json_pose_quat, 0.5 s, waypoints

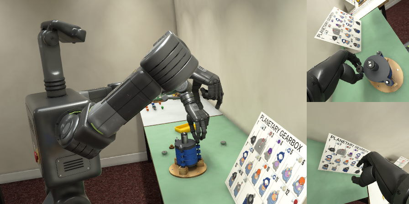R 415 -240 352, 0 0 -100, 70 -71 0, 21, tips 15 22 124, 15 72 126, 6 44 74, -10 40 66, -22 39 59. L 530 34 140, 0 1 -100, 2 100 1, 23, tips 14 -27 124, 23 -65 125, 6 -65 126, -10 -43 56, -22 -41 50. Base. Camera -137 -1047 628, 40 88 -24, 89 -44 -12
{"right": {"position": [0.415, -0.240, 0.352], "rotation": [0.000, -0.925, -0.379, -0.001], "gripper": 0.021, "thumb": [0.015, 0.022, 0.124], "index": [0.015, 0.072, 0.126], "middle": [0.006, 0.044, 0.074], "ring": [-0.010, 0.040, 0.066], "little": [-0.022, 0.039, 0.059]}, "left": {"position": [0.530, 0.034, 0.140], "rotation": [0.001, -0.011, -1.000, -0.004], "gripper": 0.023, "thumb": [0.014, -0.027, 0.124], "index": [0.023, -0.065, 0.125], "middle": [0.006, -0.065, 0.126], "ring": [-0.010, -0.043, 0.056], "little": [-0.022, -0.041, 0.050]}, "base": [0.000, 0.000, 0.000]}

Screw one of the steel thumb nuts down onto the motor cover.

{"right": {"thumb": [0.015, 0.021, 0.124], "index": [0.015, 0.071, 0.126], "little": [-0.021, 0.039, 0.059]}, "left": {"position": [0.530, 0.034, 0.141], "rotation": [0.001, 0.377, -0.926, -0.002], "gripper": 0.027, "thumb": [0.015, -0.025, 0.124], "index": [0.024, -0.067, 0.125], "middle": [0.006, -0.068, 0.126], "ring": [-0.010, -0.042, 0.060], "little": [-0.021, -0.039, 0.055]}}
